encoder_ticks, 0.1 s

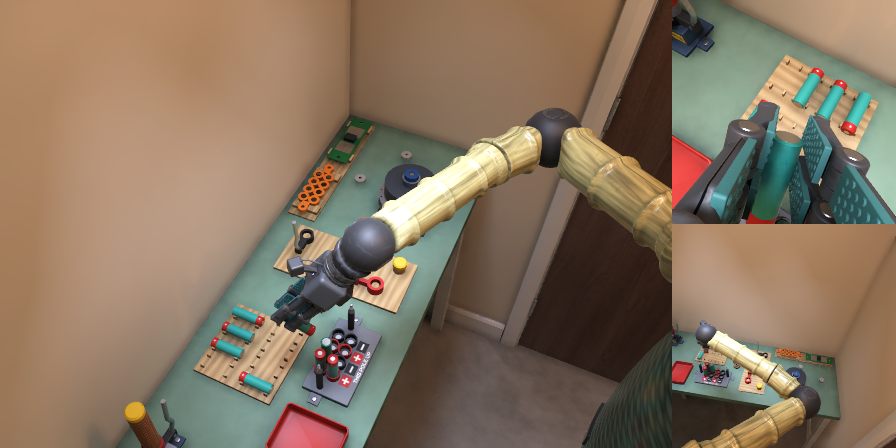R joints 72 39 101 120 54 68 58, 716 25 195, 47 38 -80, 45 -88 -16, 20. Torso joints 730. Base. Camera 274 501 1195, 37 -53 -76, -82 -57 0
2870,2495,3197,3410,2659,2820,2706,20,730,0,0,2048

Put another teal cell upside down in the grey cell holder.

2843,2562,3214,3486,2568,2718,2697,11,730,0,0,2048
